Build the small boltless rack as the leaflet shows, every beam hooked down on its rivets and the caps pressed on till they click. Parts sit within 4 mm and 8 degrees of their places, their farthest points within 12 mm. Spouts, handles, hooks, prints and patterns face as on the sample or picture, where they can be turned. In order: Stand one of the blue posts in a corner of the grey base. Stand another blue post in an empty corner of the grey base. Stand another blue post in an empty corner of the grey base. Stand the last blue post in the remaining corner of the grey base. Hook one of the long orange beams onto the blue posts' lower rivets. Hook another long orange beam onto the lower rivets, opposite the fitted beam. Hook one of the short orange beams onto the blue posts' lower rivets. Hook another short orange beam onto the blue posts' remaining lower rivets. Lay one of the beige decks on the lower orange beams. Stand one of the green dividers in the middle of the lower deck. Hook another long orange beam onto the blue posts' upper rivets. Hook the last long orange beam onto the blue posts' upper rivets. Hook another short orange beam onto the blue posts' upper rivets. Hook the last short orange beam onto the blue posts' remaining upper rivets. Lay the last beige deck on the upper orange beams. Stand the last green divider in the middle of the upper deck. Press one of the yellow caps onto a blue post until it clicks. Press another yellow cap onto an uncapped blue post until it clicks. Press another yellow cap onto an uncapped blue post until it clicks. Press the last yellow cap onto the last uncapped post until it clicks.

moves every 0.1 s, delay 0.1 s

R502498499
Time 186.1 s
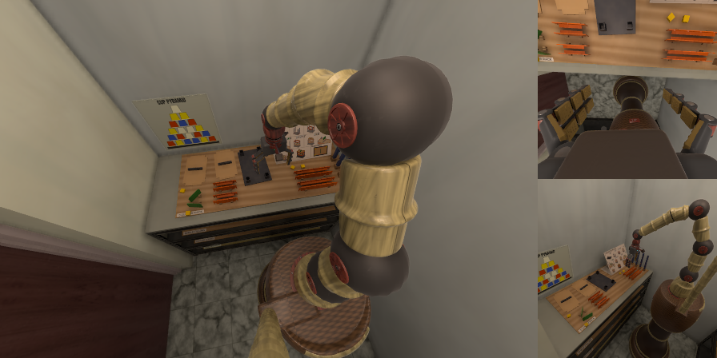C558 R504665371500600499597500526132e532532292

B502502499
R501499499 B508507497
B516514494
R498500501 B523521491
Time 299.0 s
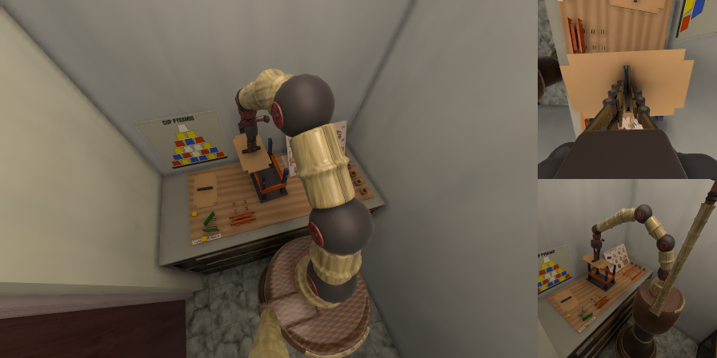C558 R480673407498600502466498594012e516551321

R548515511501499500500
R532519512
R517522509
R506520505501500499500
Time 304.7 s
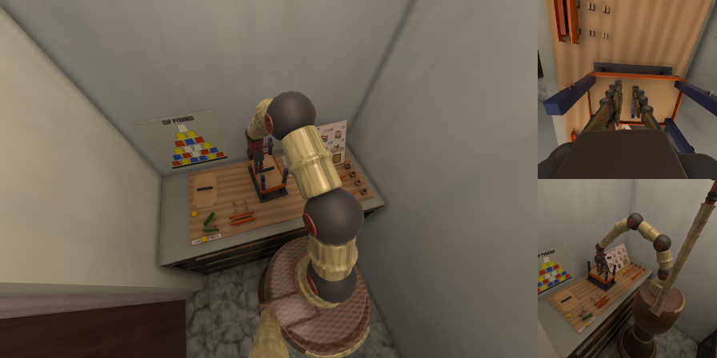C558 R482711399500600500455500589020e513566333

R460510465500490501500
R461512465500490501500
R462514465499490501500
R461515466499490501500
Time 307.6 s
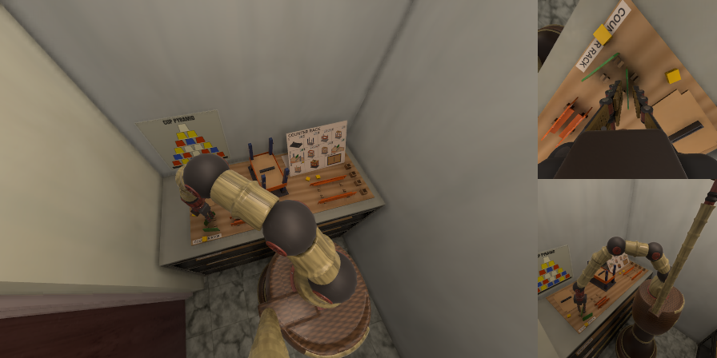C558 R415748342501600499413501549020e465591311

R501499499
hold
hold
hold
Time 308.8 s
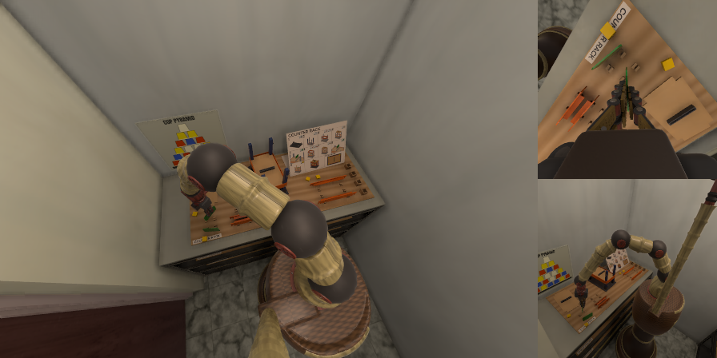C558 R420733346500600499415500553002e471581310

R537468529500509499500
R539472531500509500500
R539474531500509499500
R540475532500510499500
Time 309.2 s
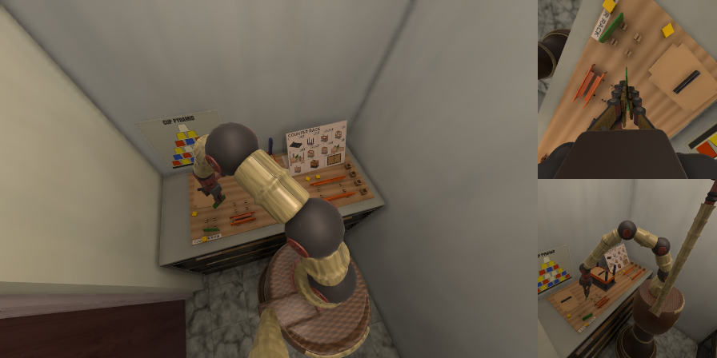C558 R434721359499600499422500563002e483571314

R540477532500510499500
R541478533500510499500
R541478533500510499500
R541479534500510499500
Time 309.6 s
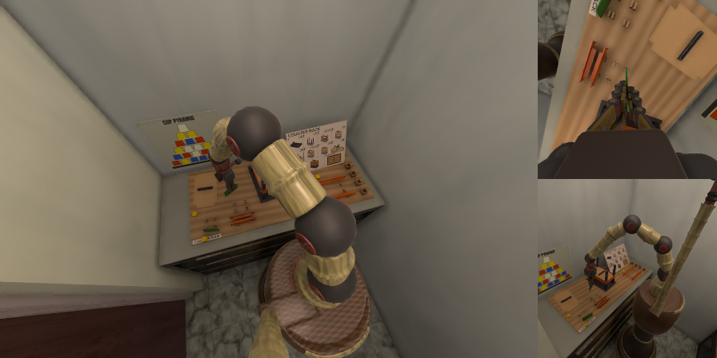C558 R452711374500600498434501575002e497563319

R542481533500510499500
R542482533501510499500
R542482534501510500500
R542484534501510500500
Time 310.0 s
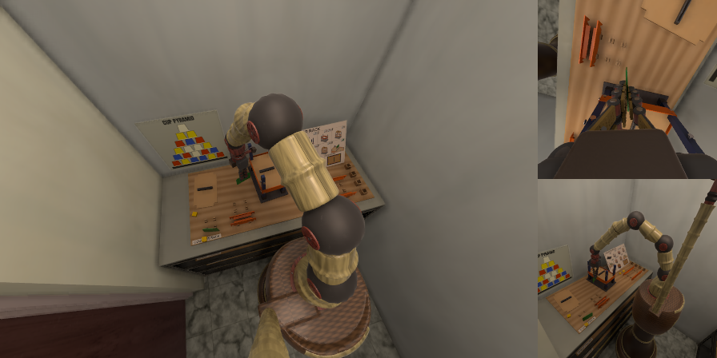C558 R467705386500600499444501583002e505561323

R543487535500510499500
R543491535500510499500
R543495534500510499500
R540504532501509499500
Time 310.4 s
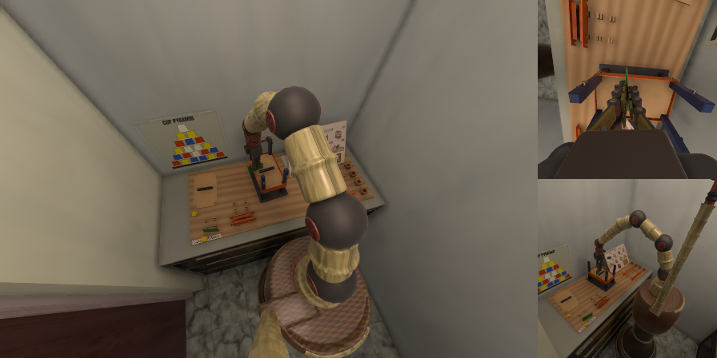C558 R484700401500600498456502590002e514561328

R536514528501508499500
R525522519501506500500
R513524509501503500500
R504521501
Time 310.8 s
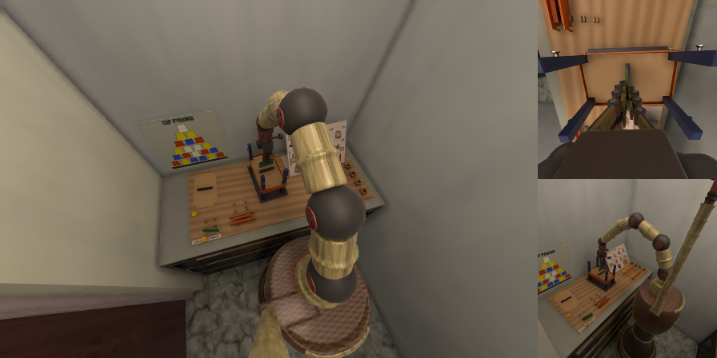C558 R496709411500600498466502594002e519568337

R500513499
R500505499
hold
hold
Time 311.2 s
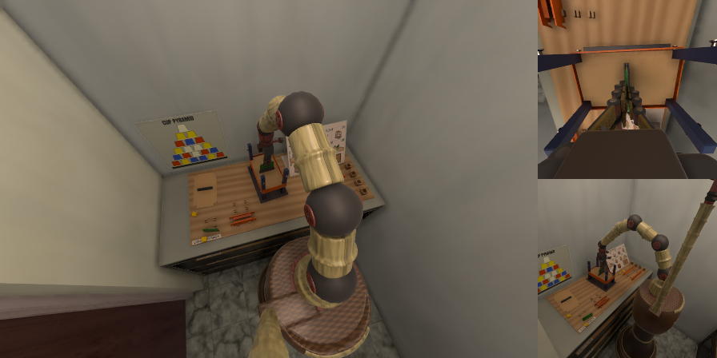C558 R497712412500600499466501594002e519570339

R501499499
hold
hold
hold
hold
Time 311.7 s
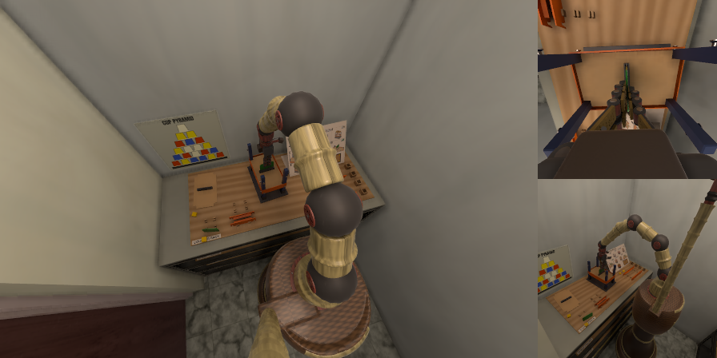C558 R497713412500600499466501594002e519570339

R501502498500501500500
R500506498
R500509498500501501500
R501510499
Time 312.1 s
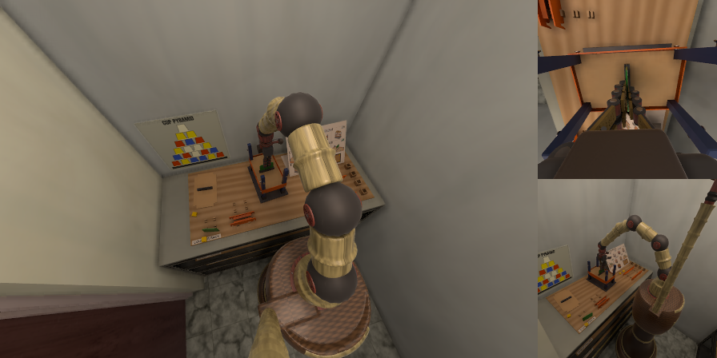C558 R496715412500600499467502594002e519571340

R502510499
R502509499
R501505499
hold
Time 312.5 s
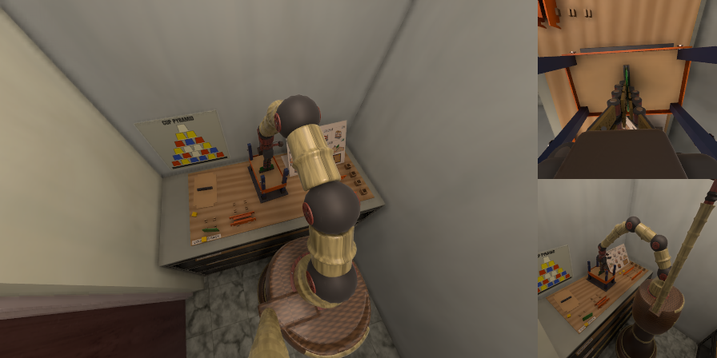C558 R496719412500600499467501594002e518574341

hold
R501501499500500500514
hold
hold
